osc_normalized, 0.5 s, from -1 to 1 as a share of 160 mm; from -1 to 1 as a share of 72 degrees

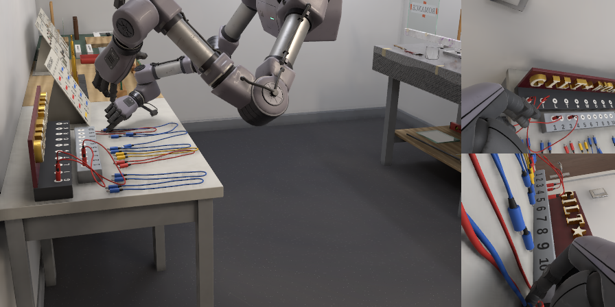R 560 -449 15, 74 1 -67, 22 94 26, 1, tips 12 35 125, 21 57 127, 5 43 74, -11 40 66, -27 38 59. L 498 250 369, -33 -83 -46, -84 3 55, 96, tips 15 12 123, 26 -105 124, 5 -106 125, -16 -106 122, -40 -102 103. Base. Camera 500 1646 648, -17 -93 -34, -98 18 0

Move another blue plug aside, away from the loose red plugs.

[0.000, -0.004, 0.143, 0.000, 0.000, 0.000, 1.00, 0.007, 0.036, -0.009, -0.001, -0.040, -0.018, 0.000, 0.000, -0.028, 0.001, 0.000, -0.037, 0.002, 0.000, -0.018, 0.000, 0.000, 0.000, 0.000, 0.000, 0.000, -1.00, 0.000, 0.000, 0.000, 0.000, 0.000, 0.000, 0.000, 0.000, 0.000, 0.000, 0.000, 0.000, 0.000, 0.000, 0.000, 0.000, 0.000, 0.000]
